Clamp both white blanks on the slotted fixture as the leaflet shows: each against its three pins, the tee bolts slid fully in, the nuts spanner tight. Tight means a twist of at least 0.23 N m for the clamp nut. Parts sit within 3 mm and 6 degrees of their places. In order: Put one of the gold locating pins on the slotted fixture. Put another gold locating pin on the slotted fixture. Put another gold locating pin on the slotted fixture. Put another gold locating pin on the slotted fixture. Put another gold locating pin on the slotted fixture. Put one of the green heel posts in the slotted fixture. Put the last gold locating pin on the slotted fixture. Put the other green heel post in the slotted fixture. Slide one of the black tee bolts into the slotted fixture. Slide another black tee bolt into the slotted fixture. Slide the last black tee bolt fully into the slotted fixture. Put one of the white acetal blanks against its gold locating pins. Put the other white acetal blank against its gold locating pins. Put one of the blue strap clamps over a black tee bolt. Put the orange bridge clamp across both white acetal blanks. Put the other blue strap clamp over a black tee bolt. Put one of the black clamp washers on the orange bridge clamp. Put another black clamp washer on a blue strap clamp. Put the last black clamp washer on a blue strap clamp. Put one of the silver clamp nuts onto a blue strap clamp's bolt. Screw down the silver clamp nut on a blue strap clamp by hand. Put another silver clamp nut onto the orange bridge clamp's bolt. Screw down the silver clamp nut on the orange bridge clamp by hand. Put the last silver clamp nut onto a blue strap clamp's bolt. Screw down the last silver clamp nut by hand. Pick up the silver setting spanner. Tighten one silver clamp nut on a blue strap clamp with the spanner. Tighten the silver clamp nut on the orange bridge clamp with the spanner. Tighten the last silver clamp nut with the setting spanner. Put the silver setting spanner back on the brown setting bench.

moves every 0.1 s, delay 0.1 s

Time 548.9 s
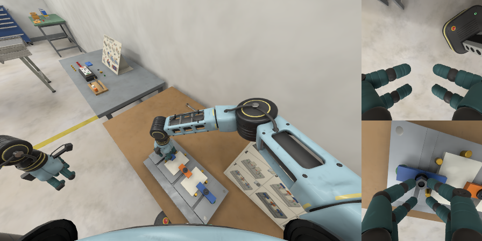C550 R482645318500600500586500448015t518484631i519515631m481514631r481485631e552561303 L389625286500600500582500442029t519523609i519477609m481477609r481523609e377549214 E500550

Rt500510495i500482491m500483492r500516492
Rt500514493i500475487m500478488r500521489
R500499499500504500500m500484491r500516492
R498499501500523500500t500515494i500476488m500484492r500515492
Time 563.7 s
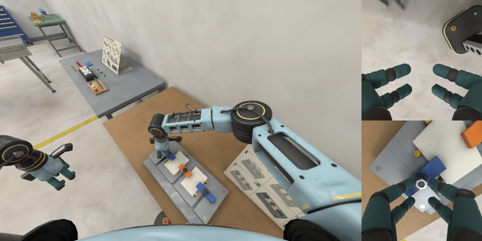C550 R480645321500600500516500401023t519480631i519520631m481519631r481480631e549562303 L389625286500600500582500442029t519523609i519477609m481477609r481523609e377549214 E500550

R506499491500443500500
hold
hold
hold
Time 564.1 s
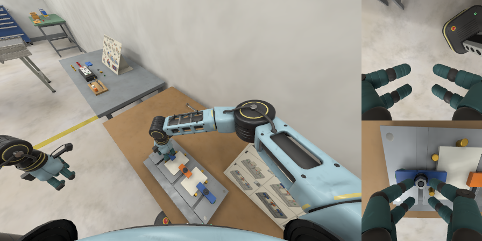C550 R481645319500600500574500433023t519480631i519520631m481519631r481480631e551562303 L389625286500600500582500442029t519523609i519477609m481477609r481523609e377549214 E500550

hold
R501500499
Rt500504500i500496500m500496500r500504500
hold
Rr500504500
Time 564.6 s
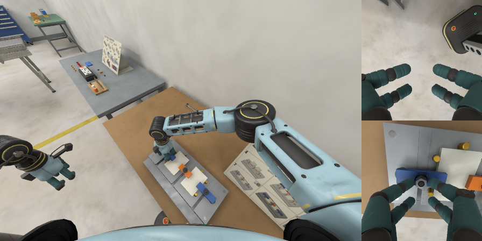C550 R481645318501600500577499436022t519481631i519519631m481519631r481480631e551562303 L389625286500600500582500442029t519523609i519477609m481477609r481523609e377549214 E500550

Rt500504500i500496500m500496500r500504500
Ri500496500r500504500
Rt500502499i500495498m500496498r500505498
Rt500508496i500486494m500487494r500513494
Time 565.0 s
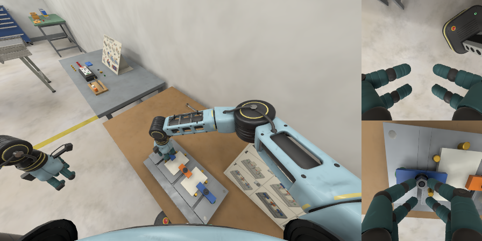C550 R481645318501600500577499436014t519485631i519516631m481515631r481485631e551562303 L389625286500600500582500442029t519523609i519477609m481477609r481523609e377549214 E500550

Rt500514494i500478489m500479490r500520490
R501499499500503501500t500515493i500477488m500481490r500519490
R499499502500522501500t500515494i500477489e496498500
R497499505500545500500m500486493
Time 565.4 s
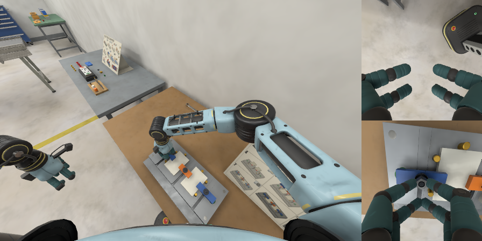C550 R481645318500600500576499435011t519486630i519514630m481505627r481494627e551562303 L389625286500600500582500442029t519523609i519477609m481477609r481523609e377549214 E500550

R496499508500563500500
R496499509500572500500
R498499510501575500500e495504498
R501499511500576499500e496501498
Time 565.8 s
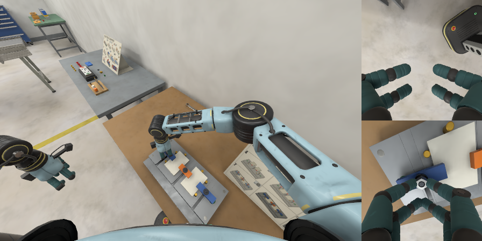C550 R480645321500600499532499405011t518486630i519514630m481505627r481494627e550563302 L389626286500600500582500442029t519523609i519477609m481477609r481523609e377549214 E500550

R504499511500576499500e497500499
R506499510500576500500
R508499509501576500500
R510499507501576500500e506501501
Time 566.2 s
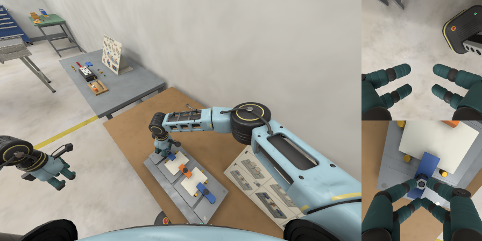C550 R480646324500600499453499412011t518486630i519514630m481505627r481494627e549564302 L389626286500600500582500442029t519523609i519477609m481477609r481523609e377549214 E500550

R511499505500576500500e507499501
R512499503500576500500e507497502
R513499501500576500500
R513499498500576500500
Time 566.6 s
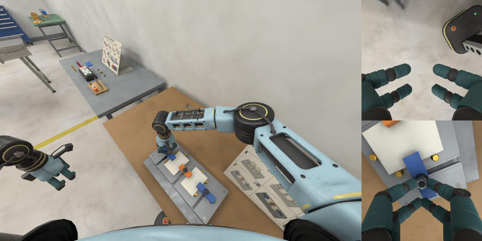C550 R483646327500600500403500474011t518486630i519514630m481505627r481494627e551564303 L389626286500600500582500442029t519523609i519477609m481477609r481523609e377549214 E500550

R513499496500576500500
R512499493499576500500e511501501
R511499491499576500500e510500501
R509499490499576500500e510501500
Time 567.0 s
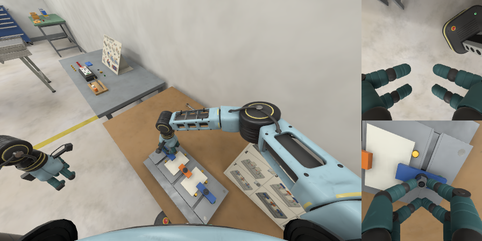C550 R487645326500600500415500553011t518486630i519514630m481505627r481494627e555564303 L389626286500600500582500442029t519523609i519477609m481477609r481523609e377549213 E500550

R507499488500576500500e508501500
R505499487500576500500e506502500
R502499487500576500500e503502500
R500499487500576500500e502505499
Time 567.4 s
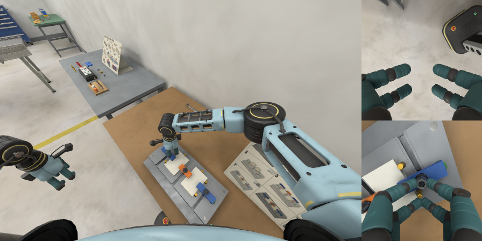C550 R489646323500600500480500598011t518486630i519514630m481505627r481494627e558564303 L389626286500600500582500442029t519523609i519477609m481477609r481523609e377549213 E500550

R497499488500577500500e499505499
R495499488500577500500e496505499
R493499490500577500500
R492499491500572500500
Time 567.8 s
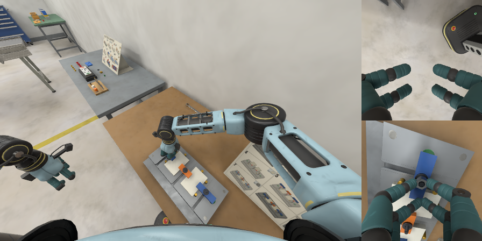C550 R488646319500600500558500581011t518486630i519514630m481505627r481494627e559565303 L389626286500600500582500442029t519523609i519477609m481477609r481523609e377549213 E500550

R494499494500553500500
R497499496500531500500
R499499498
hold
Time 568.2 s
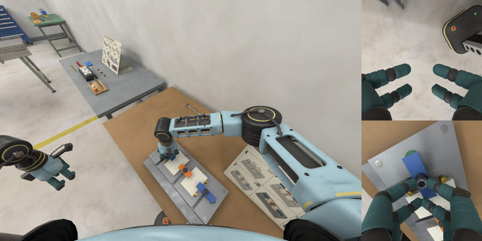C550 R486646318500600500595500531011t518486630i519514630m481505627r481494627e557567302 L389626286500600500582500442029t519523609i519477609m481477609r481523609e377549213 E500550

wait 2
Rt500511496i500482492m500489495r500511495
Rt500504499i500494498m500496499r500504499
Rt500499500i500501500m500501500r500499500
Rt500497500i500503500m500503500r500497500
Rt500496500i500503500m500504500r500497500
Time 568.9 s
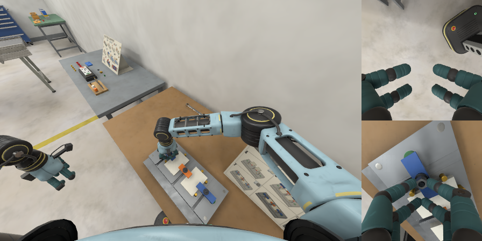C550 R485645318500600500596500527013t518485630i519515631m481506628r481493628e557567302 L389626286500600500582500442029t519523609i519477609m481477609r481523609e377549214 E500550

hold
Rt500499500m500505501r500496501
Rt500499500i500502500m500507502r500493502
R502499499500496501500m500508502r500492502
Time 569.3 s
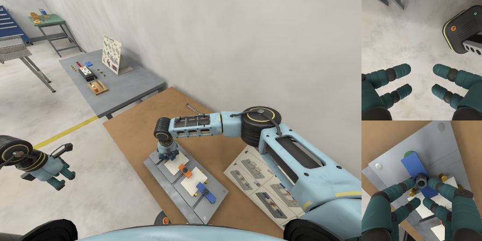C550 R485645318500600500596500527019t518482630i519517631m481509628r481490628e557567302 L389626286500600500582500442029t519523609i519477609m481477609r481523609e377549214 E500550

R505499501500477501500t500499500m500507502r500493502
R508500503500454501500i500501500e503492502
R510500505500435500500m500503501r500497501
R509500507500425500500t500499501
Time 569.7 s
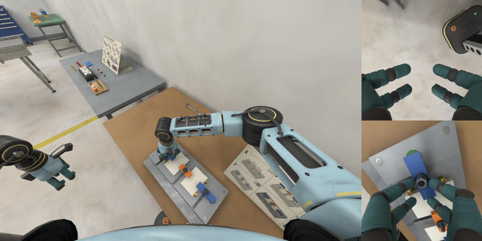C550 R486645318500600500590500544022t518481630i519519631m481518630r481482630e558567303 L389626286500600500582500442029t519523609i519477609m481477609r481523609e377549214 E500550

R508499510501422500500
R506499511500421500500m500501500e500495501
R503499511500420501500e497495501
R501499511500420500500e493495501
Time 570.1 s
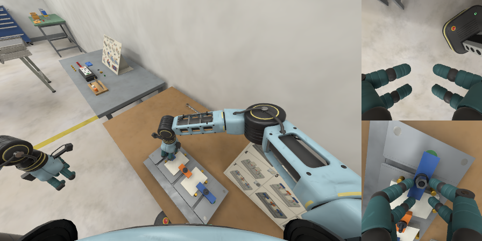C550 R488646320500600500540500592023t518480631i519520631m481519631r481481631e559565303 L389626286500600500582500442029t519523609i519477609m481477609r481523609e377549214 E500550

R498499511500420501500e493497500
R495500510500420500500e490499499
R493500509500420500500e487500499
R491500507500420500500e487500498
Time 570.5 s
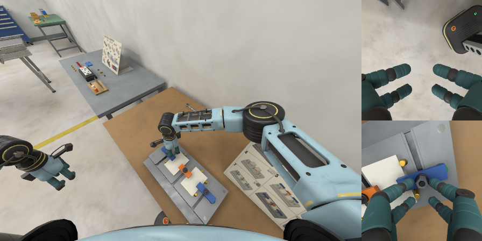C550 R488646325500600500447500585023t518480631i519520631m481520631r481481631e557564303 L389626286500600500582500442029t519523609i519477609m481477609r481523609e377549214 E500550

R490499505500420501500e485499499
R489499502500421501500
R489499499501421501500
R488499496501421501500
